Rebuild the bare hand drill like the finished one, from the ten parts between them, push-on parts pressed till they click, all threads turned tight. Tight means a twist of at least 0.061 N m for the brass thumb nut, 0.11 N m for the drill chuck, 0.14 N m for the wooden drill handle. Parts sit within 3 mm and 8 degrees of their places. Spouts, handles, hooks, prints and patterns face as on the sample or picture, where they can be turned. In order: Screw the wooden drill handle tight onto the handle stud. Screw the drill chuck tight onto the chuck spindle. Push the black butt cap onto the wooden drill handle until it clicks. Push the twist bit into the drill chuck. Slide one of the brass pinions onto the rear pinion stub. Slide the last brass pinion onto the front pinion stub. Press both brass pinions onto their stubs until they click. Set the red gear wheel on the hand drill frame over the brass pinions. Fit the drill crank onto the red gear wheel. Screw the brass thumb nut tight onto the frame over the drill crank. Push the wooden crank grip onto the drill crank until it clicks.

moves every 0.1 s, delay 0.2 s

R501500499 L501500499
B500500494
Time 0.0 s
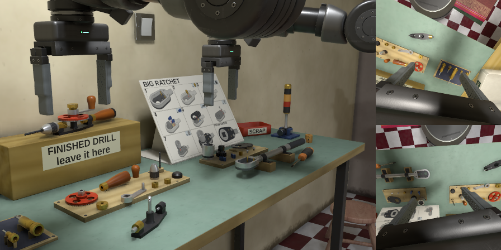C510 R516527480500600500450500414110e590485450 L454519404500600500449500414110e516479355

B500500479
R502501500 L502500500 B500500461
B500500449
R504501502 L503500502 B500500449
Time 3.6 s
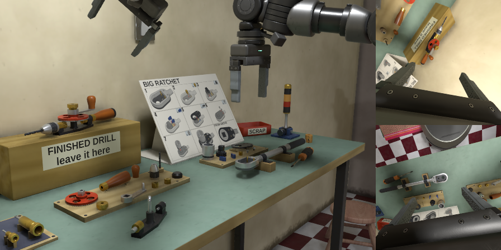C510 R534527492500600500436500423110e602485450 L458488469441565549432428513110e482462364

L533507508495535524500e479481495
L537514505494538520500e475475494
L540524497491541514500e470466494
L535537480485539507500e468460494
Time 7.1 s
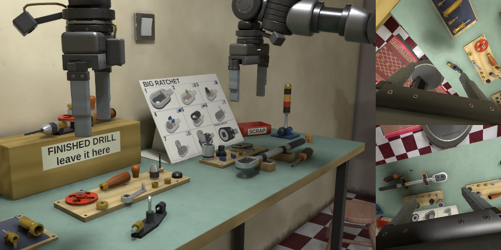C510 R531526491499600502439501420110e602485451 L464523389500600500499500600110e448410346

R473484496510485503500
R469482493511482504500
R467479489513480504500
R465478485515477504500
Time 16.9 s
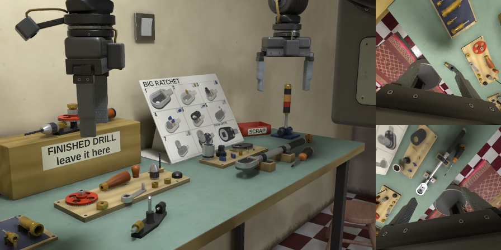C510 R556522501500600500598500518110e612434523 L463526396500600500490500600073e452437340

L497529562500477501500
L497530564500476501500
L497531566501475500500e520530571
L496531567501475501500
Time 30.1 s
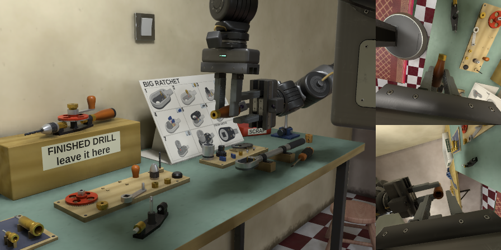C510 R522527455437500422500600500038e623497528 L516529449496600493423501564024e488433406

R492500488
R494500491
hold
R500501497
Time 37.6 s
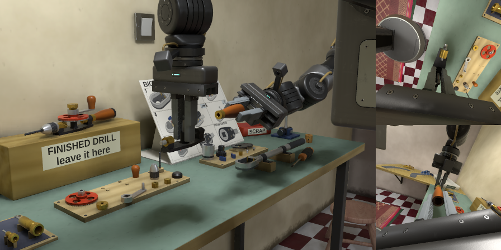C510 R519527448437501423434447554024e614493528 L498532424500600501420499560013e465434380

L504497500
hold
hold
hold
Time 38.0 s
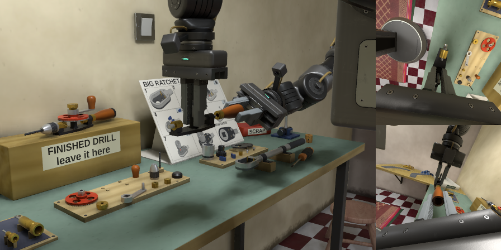C510 R519527448437501423434448554024e614493528 L500529425500600501422499563013e466432381

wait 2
R500501499
hold
R499501498
R499501498
R498501497
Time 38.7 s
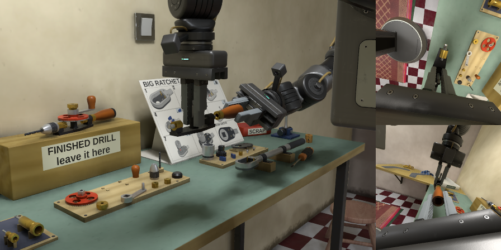C510 R519528448437501423434448554024e613494528 L500529425500600501422499563013e466432381

R498501496
R497501495
R497501495
R497501495
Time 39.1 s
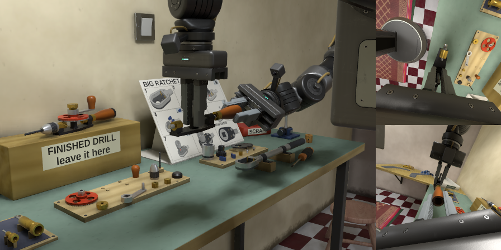C510 R518528447437501423434448554024e612494528 L500529425500600501422499563013e466432381

R498500495
R499500496
L502499499
hold
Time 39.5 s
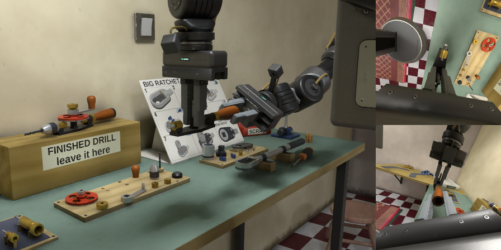C510 R517528446437501423434448554024e610495527 L500529425500600501422499563013e466432381

hold
hold
R500501498490501489500
R500501498479501476500
R501500498468500464500
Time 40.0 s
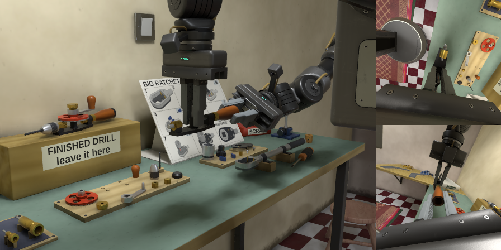C510 R517528445437501423434448554024e610495527 L500529425499600500422499563013e466432381

R501500498463500458500e498505498
R501500498460500454500
R500500498459500453500
R500500498459500453500e498507498
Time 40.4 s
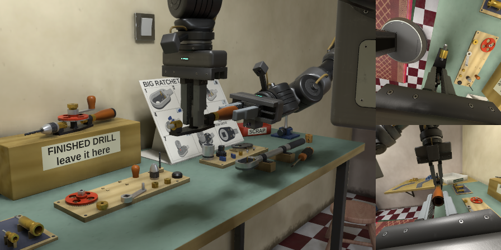C510 R517528445437501422423511563024e612497527 L500529425499600500422499563013e466432381

R501500498459500453500
R501499498460500454500
R500499498459500453500e499507498
R500499498459500453500
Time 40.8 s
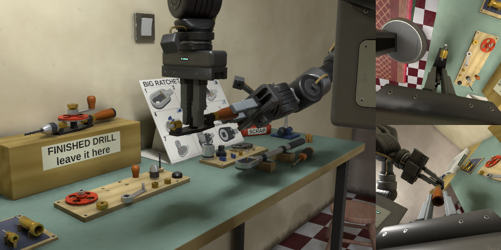C510 R517528445438501422455581537024e614499526 L500529425499600500422499563013e466432381

R500500498458500453500e498506498
R500500499458500452500
R500500499459500453500
R500500499459500453500
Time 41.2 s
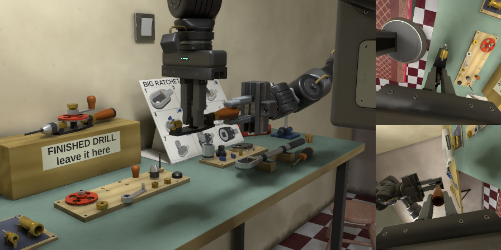C510 R517528445438500422517598486024e615501526 L500529425499600500422499563013e466432381

R500500498459500453500e498507498
R500500499459500453500
R499500499459500453500
R499500499460500454500e498507497
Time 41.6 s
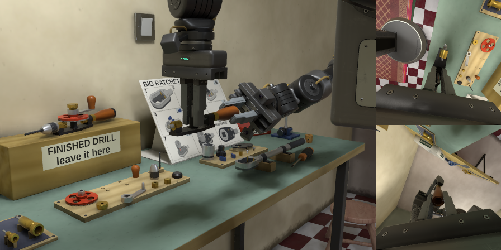C510 R517527445437499422568549445024e616504525 L500529425499600500422499563013e466432381

R500500499459500453500
R500500499459500453500e497506497
R500501498459500453500
R500501498459500453500
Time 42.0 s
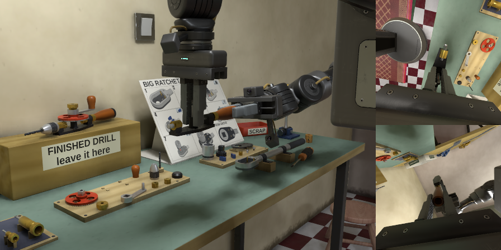C510 R517527445437499422574468441024e618507524 L500529425499600500422499563013e466432381

R500501498458500452500e497506497
R500501499459500453500
R500501499460500454500
R500501498464500459500e497506498
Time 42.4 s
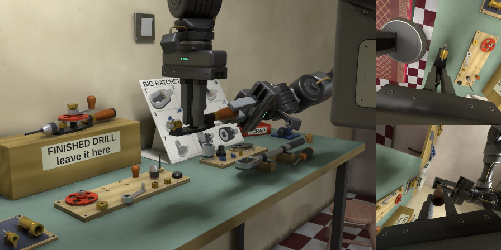C510 R516527445436499423530408476024e619508523 L500529425499600500422499563013e466432381

R500501498470501466510
R500501498482501480500
R500500498493500492500
hold
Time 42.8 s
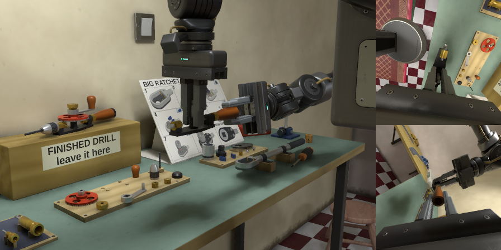C510 R516528445436500423478404518028e620510523 L500529425500600500422499563013e466432381

R501500499502500502500
R501501499511500512500
R501501499522500524500
R501501499532500537500e493495502
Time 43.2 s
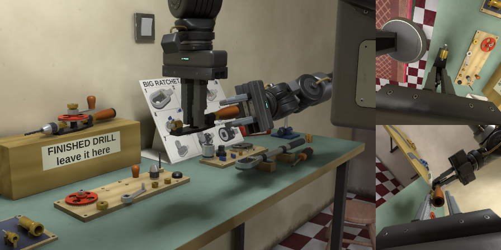C510 R516528445436500423477404519034e620510523 L500529425500600501422499563013e466432381

R501500499539500544500
R501500499543500548500
R501500499543500549500e493495502
R502501499543500549500
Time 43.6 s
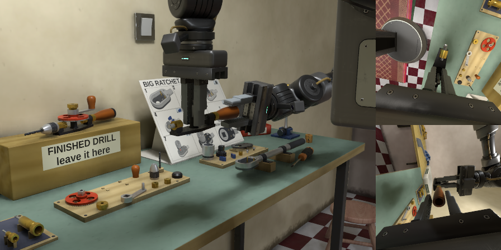C510 R516528445436500423528407477034e619508524 L500529425500600501422499563013e466432381

R501500499543501549500e492493503
R501501499544501549500
R501500499544500549500
R501500499543500549500
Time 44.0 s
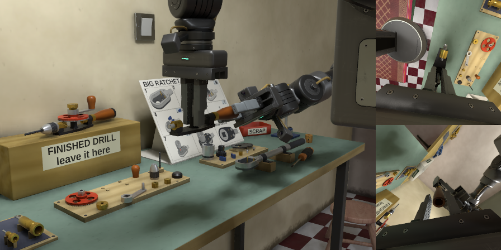C510 R516528445436500423570459442034e618507524 L500529425500600501422499563013e466432381

R501500499543500549500e492494502
R501501499543500549500
R501500499544500549500
R502501499543501549500e492494502
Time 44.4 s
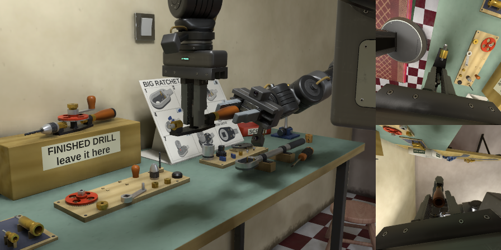C510 R516528445436500423565554446034e616504525 L500529425500600501422499563013e466432381

R502500499543501549500
R501501499543500549500
R501500499543500549500
R501501499544500549500e491494501
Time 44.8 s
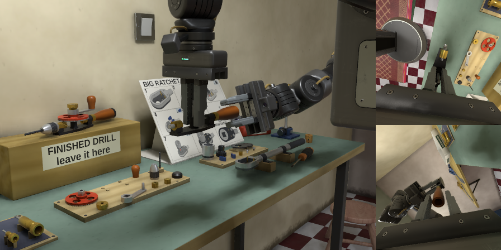C510 R517528445436500423517597485034e615502526 L500529425500600501422499563013e466432381

R501500499544501549500
R501500499543500549500
R502501498543500549500e491496500
R501501499543500549500
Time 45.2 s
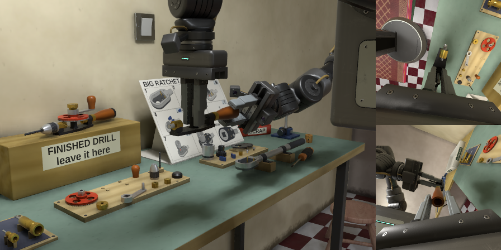C510 R516527445436500423447572544034e613499527 L500529425500600501422499563013e466432381

R501500499543500550500
R501500499543500549500e490495500
R501500498542500548500
R501500498537500542500
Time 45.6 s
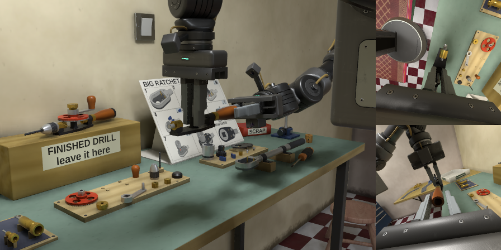C510 R517528445437500423423492563034e612497527 L500529425500600501422499563013e466432381

R501501499530500535482e492497500
R501501500519500521500
R501501499508500509500
hold
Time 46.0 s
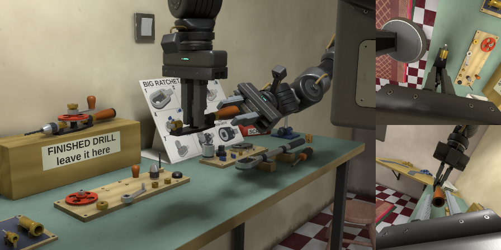C510 R517528445437500422446429544026e610495527 L500529425500600501422499563013e466432381

hold
hold
R501500499490500488500
R501500499478500475500
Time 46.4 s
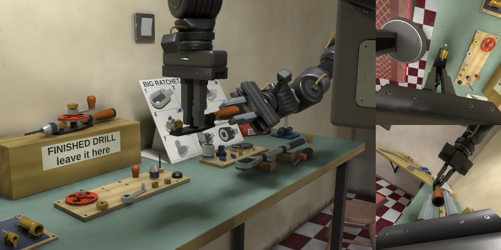C510 R517528445437500422449425542025e610495527 L500529425500600501422499563013e466432381

R501500499467500462500e498505498
R501501499461500456500
R501501499458500452500
R501501499457500451500e500507498
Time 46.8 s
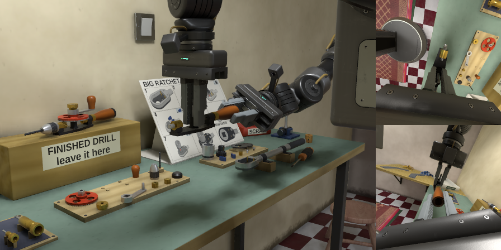C510 R517527445437500423427465559025e611496527 L500529425500600501422499563013e466432381

R501500499457500451500
R501500499457500451500
R501500499458500452500e500507498
R501500499457500451500
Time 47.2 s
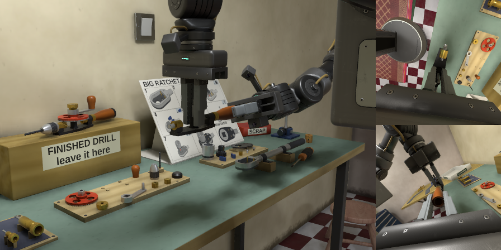C510 R517528445437500423433550555025e613499527 L500529425500600501422499563013e466432381

R501500499457500452500
R501500499456500451500e499508497
R501500499457500451500
R501500499457500451500
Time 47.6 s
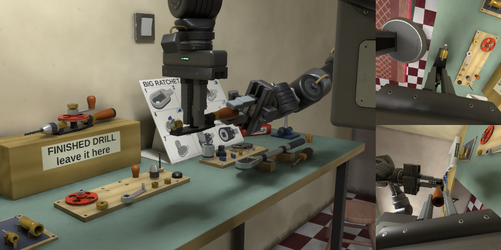C510 R517528445437500422487599511025e615501526 L500529425500600500422499563013e466432381

R501501499457500451500e499508497
R501501499457500451500
R501500499457500451500e498505498
R501500499457500451500
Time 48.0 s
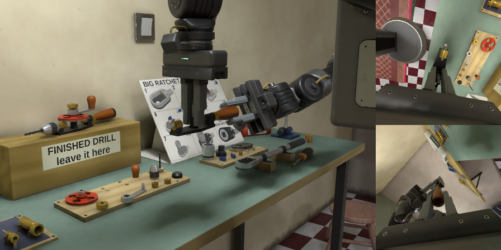C510 R517528445437500422551575459025e616503525 L500529425499600500422499563013e466432381

R501500499457500451500
R501501499457501451500e499507497
R501501499457501451500
R501501499457500451500
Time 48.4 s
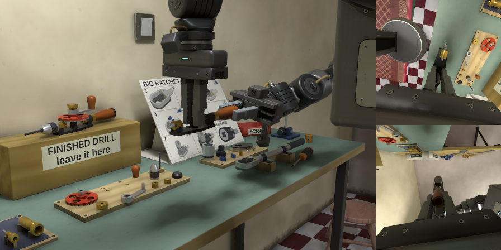C510 R517528445437500422578497437025e617506525 L500529425500600501422499563013e466432381

R501501499456500451500e498507497
R501500499457500451500
R501500499457500451500
R501500499458500452500e498506498
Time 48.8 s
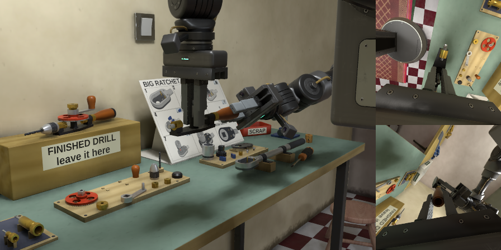C510 R517528445437500422547421462025e618508524 L500529425500600500422499563013e466432381

R501501499463500457500
R501500499469500465510
R501500499482500479500
hold
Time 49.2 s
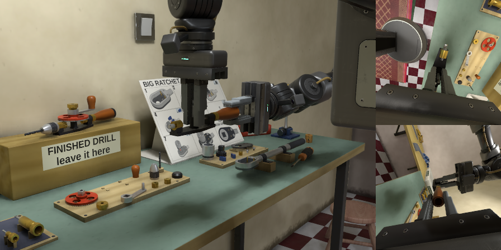C510 R517528445437500422488401510025e619510523 L500529425500600501422499563013e466432380

R501501499499500499500
R501501499502500502500
R501501499510500512500
R501500499521500525500
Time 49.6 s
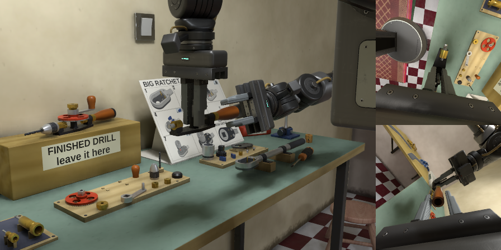C510 R517528445437500422475405520035e620510523 L500529425500600501422499563013e466432381

R501501499532501537500e492495502
R501501499539501544500
R500500499542501548500
R501500499543500549500
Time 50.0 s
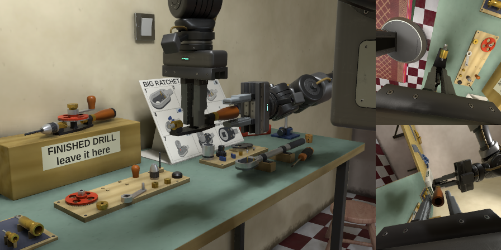C510 R517528445437500423512401491035e619509524 L500529425500600501422499563013e466432381

R501500499543500549500e491493502
R501500499543500549500
R501501498543501549500
R501501498543501548500e492495502
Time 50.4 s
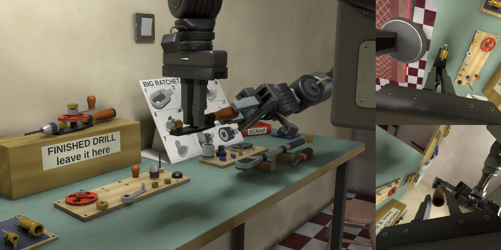C510 R517527445437499423567449446035e618506524 L500529425500600501422499563013e466432381

R501501499543501548500
R501500499543500549500
R501500499544500550500e491494501
R501500499543500549500
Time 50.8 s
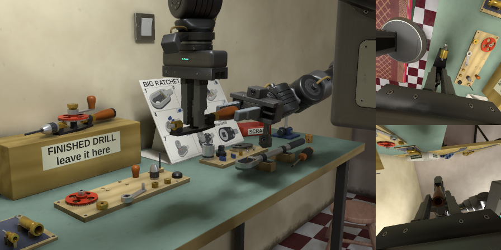C510 R517528445436500423573534440035e617505525 L500529425500600501422499563013e466432381

R501500499543501549500
R501501499543500549500e491495501
R501501499543500549500
R501501499543500549500e490493502
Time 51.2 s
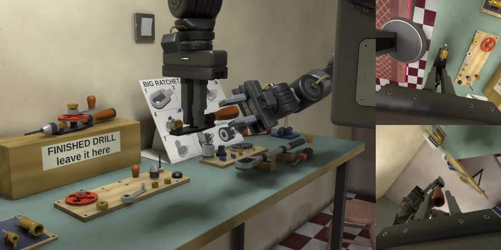C510 R517527445437500423525594479035e615502526 L500529425500600501422499563013e466432381

R501501499543501549500
R501500499543501549500
R501500499543500549500e491494501
R501500499543500549500
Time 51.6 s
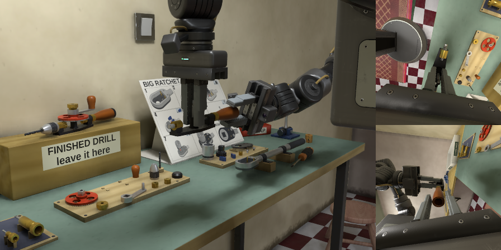C510 R517528445437500423460585533035e614500526 L500529425500600501422499563013e466432381

R501501499543500549500
R501501498543500549500e490495500
R501501498543500549500
R501500499542500548500
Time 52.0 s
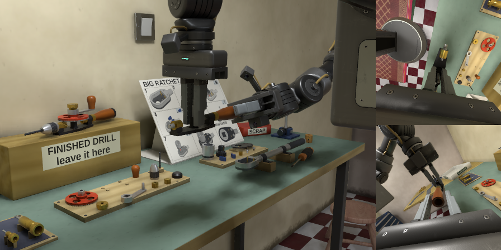C510 R517528445437500423423514563035e612497527 L500529425500600501422499563013e466432381

R501501499537500542500e491496500
R501500499530500535482
R501500499518500521500
R501500499
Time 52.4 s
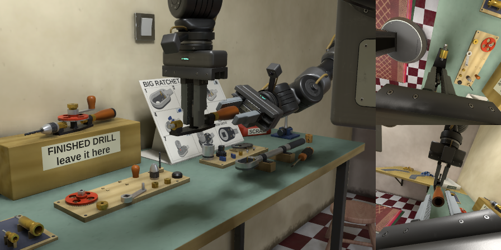C510 R517528445437500423440437549035e610495527 L500529425500600501422499563013e466432381

hold
R501501499500500500500
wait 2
R501501499490500488500
R501500499478500475500
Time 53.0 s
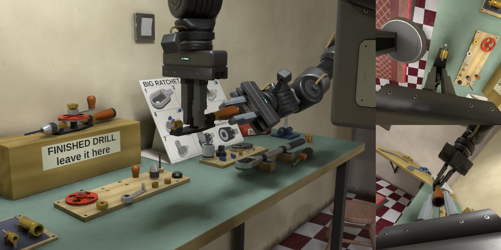C510 R517528445437500423449425542025e610495527 L500529425500600501422499563013e466432381

R501500499467500462500e499504499
R501501499462500456500
R501501499458500452500
R501501499457500451500e500507498
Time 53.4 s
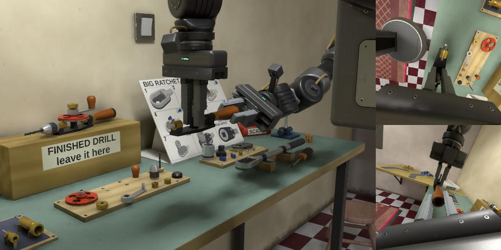C510 R517527445437500423428465559025e611496527 L500529425500600501422499563013e466432381

R501500499457500451500
R501500499457500451500
R501500498457500451500e500507498
R501501499457500452500
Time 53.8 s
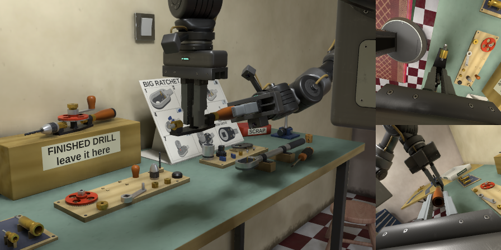C510 R516528445437500423433550555025e613499527 L500529425500600500422499563013e466432381

R501500499457500451500
R501500499457500451500e499506498
R501500499457500451500
R501501499456500451500
